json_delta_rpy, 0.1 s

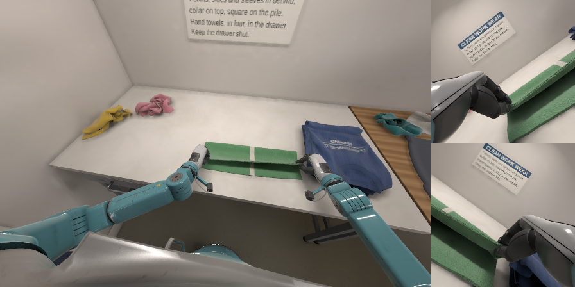R 520 -283 872, 53 20 -82, 84 4 55, 0, tips 16 38 124, 22 49 125, 4 48 126. L 487 116 871, 54 -14 -83, -84 -4 -54, 0, tips 12 -40 124, 22 -49 125, 5 -49 125. Base. Head 10 50. Camera 131 13 1397, 63 11 -77, 18 -98 0

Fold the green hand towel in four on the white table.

{"right": {"position": {"x": -6.0, "y": 0.4, "z": -5.4}, "rotation": {"roll": -0.3, "pitch": -0.8, "yaw": 0.4}}, "left": {"position": {"x": -7.3, "y": 0.0, "z": -5.2}, "rotation": {"roll": -0.4, "pitch": -0.9, "yaw": 0.1}}}
